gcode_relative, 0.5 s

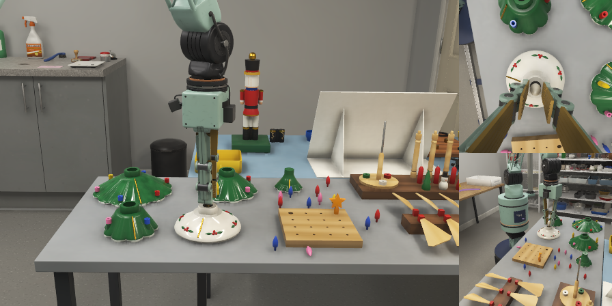R 661 -48 99, 0 0 -100, 92 40 0, 29. Base. Camera -134 -677 513, 78 55 -30, 58 -81 1

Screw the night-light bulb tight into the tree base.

G91 G1 X0.0 Y0.0 Z0.0 A0.0 B0.1 C21.5 S28.6
